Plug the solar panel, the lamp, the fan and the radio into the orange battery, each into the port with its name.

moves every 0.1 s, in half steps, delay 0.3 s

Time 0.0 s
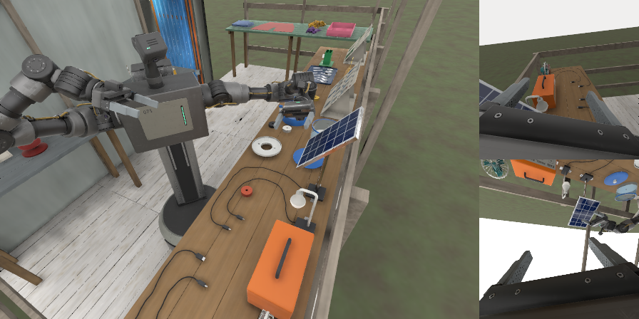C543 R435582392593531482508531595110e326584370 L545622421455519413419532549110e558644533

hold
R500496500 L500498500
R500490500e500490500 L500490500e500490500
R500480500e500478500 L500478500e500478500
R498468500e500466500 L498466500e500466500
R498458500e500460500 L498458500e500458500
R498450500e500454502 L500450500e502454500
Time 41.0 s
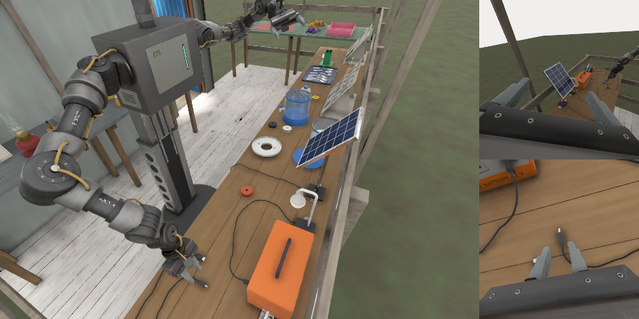C543 R458701322531594483453500412034e393590334 L558567526521519404406532486110e497588621

hold
hold
hold
hold
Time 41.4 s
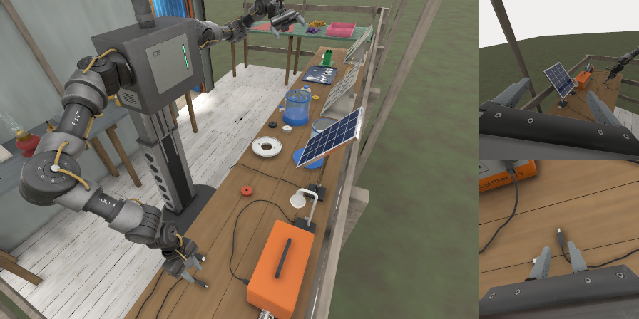C543 R458701322531594483453500412034e393590334 L558567526521519404406532486110e497588621

hold
hold
hold
hold
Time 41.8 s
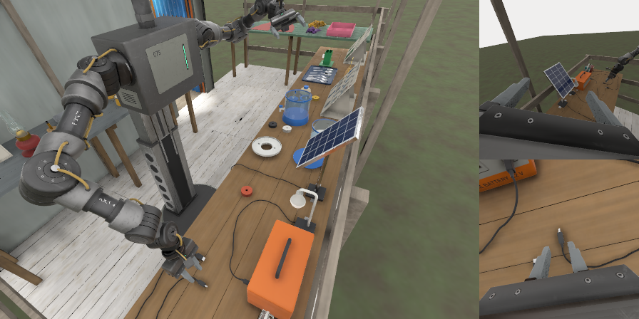C543 R458701322531594483453500412034e393590334 L558567526521519404406532486110e497588621

hold
hold
hold
hold
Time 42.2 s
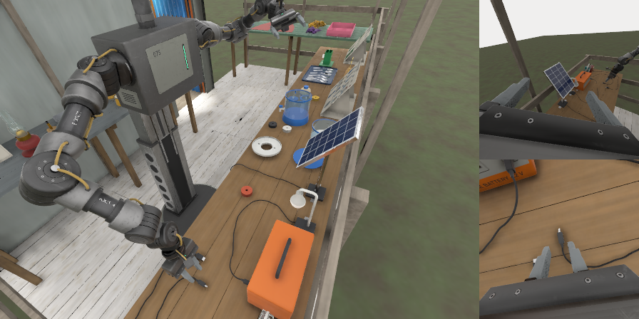C543 R458701322531594483453500412034e393590334 L558567526521519404406532486110e497588621

hold
hold
hold
hold
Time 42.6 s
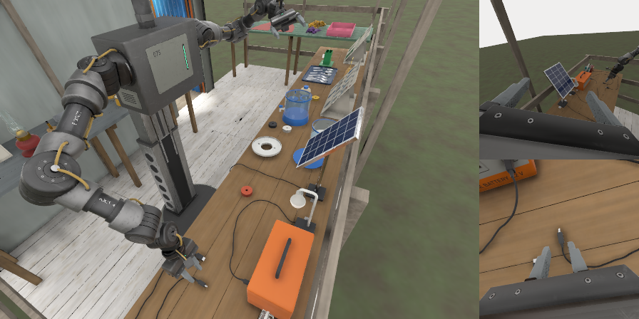C543 R458701322531594483453500412034e393590334 L558567526521519404406532486110e497588621

hold
hold
hold
hold
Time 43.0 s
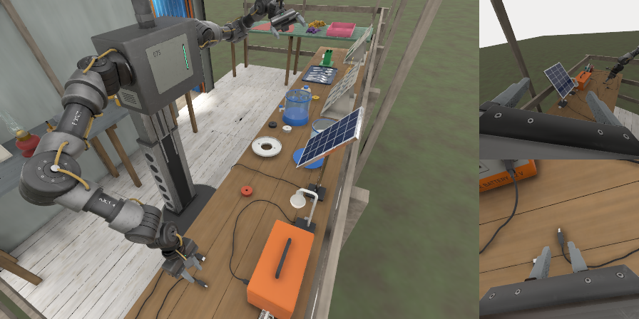C543 R458701322531594483453500412034e393590334 L558567526521519404406532486110e497588621

hold
hold
hold
hold
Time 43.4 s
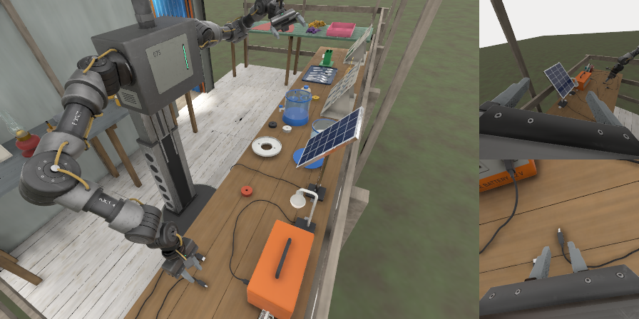C543 R458701322531594483453500412034e393590334 L558567526521519404406532486110e497588621

hold
hold
hold
hold
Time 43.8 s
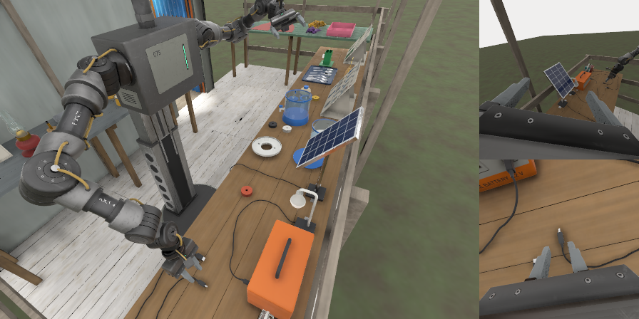C543 R458701322531594483453500412034e393590334 L558567526521519404406532486110e497588621

hold
hold
hold
hold
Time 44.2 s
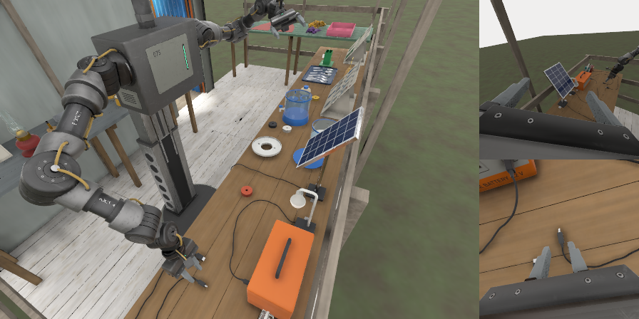C543 R458701322531594483453500412034e393590334 L558567526521519404406532486110e497588621

hold
hold
hold
hold
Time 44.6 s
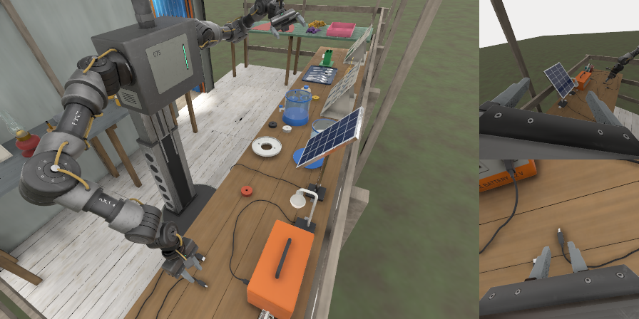C543 R458701322531594483453500412034e393590334 L558567526521519404406532486110e497588621

hold
hold
hold
hold
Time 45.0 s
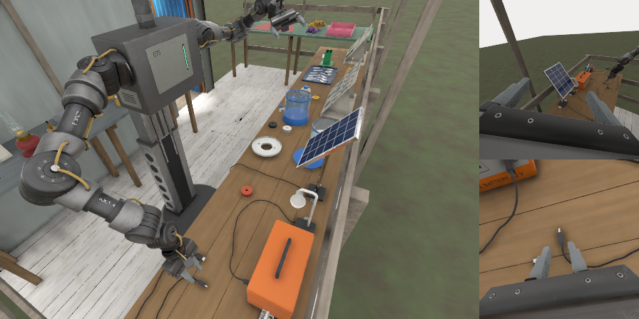C543 R458701322531594483453500412034e393590334 L558567526521519404406532486110e497588621

hold
hold
hold
hold
